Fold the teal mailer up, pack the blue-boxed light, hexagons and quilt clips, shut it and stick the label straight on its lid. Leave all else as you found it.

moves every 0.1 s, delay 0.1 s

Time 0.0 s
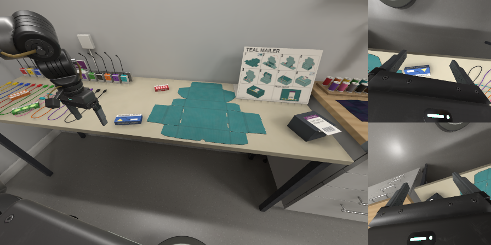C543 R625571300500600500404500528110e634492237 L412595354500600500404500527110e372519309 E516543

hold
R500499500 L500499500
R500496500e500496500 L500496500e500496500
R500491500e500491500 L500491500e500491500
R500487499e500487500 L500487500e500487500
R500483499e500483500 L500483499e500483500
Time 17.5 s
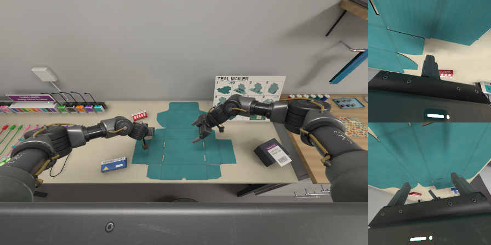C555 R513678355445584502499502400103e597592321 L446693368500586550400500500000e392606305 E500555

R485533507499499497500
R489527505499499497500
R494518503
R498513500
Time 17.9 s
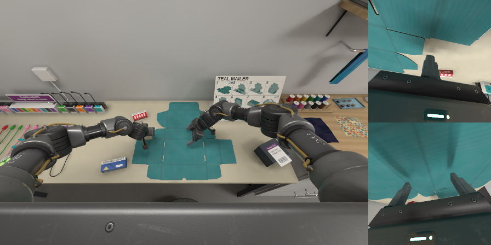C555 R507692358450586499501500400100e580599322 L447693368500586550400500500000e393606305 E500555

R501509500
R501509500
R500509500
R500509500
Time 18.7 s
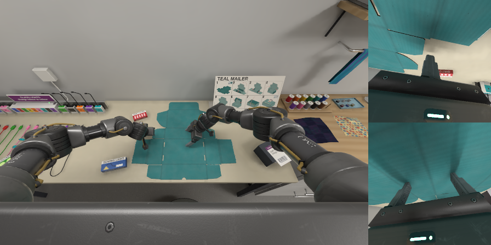C554 R506697360450586500501500400100e576602322 L446692368500586550400500500000e392606306 E500555

hold
hold
hold
L499501503
L499502503
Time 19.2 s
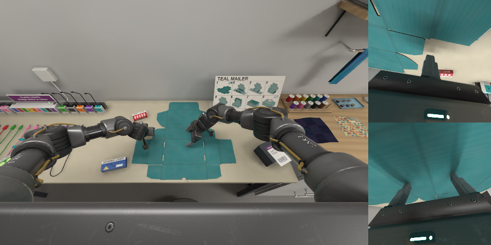C554 R506697360450586500501500400100e576602322 L446692368500586550400500500000e392606306 E500555

hold
hold
hold
L502509502
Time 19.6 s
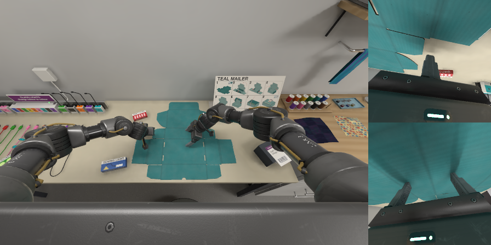C554 R506697360450586500501500400100e576602322 L446693368500586550400500500000e392606306 E500555

L504516502
L506516502
L505510502
L506505501
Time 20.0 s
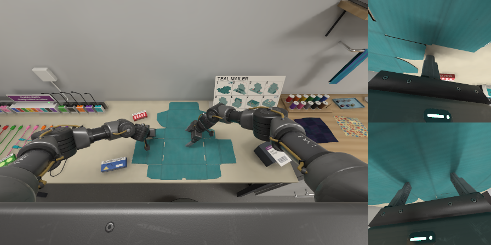C554 R506697359450586500501500400100e576602322 L448697369500586550400500500000e395609306 E500555

L506501501
L505495501
L505487501
L507480501
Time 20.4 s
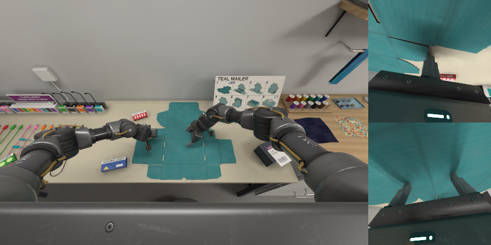C554 R506697359450586500501500400100e576602322 L449696369499586550400499499000e397609306 E500555

L511477501
L516476501e503492508
L520477502
L526482502500501498500
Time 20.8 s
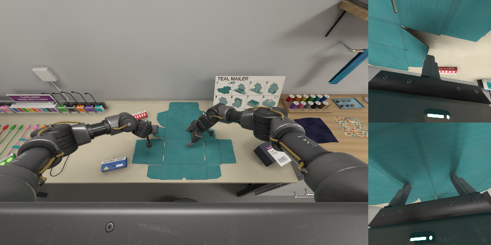C554 R506698360450587500501500400100e576602322 L453687369499586550400499499000e396607308 E500555

L530489502500502497500
L534499503498505492500
L535506505496506488500
L532510505494507486500
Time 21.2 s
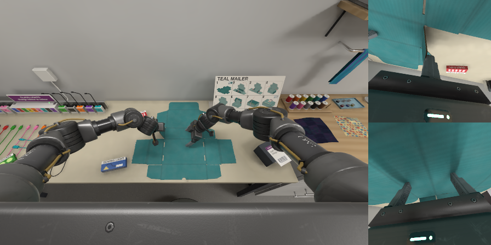C554 R506697359450586500501500400100e575602322 L464683369507587549400506503000e401607310 E500555

L529513504493508485500e508502502
L525517505492507485500
L522520505493506486500
L517522504494505488500
